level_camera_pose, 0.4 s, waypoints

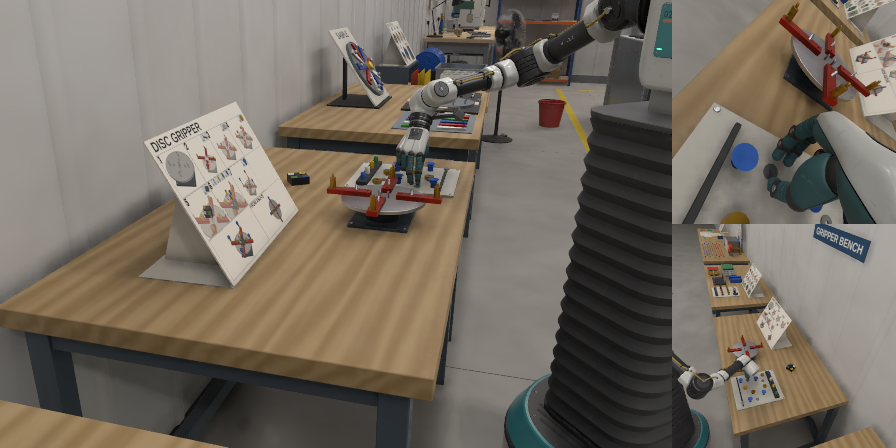R 226 477 1572, 0 100 0, -37 0 -93, 19, tips 15 30 125, 24 64 126, 6 65 125, -10 40 66, -22 39 60. Base. Camera 1327, 0 36 93, 100 -1 0
R556619643500600500463500407019t500500500i500500500m500500500r500500500l500500500 B500500500

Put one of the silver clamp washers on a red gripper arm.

R557622643500600500463500407005t501512496i499493498m500494498r500500498l500500498
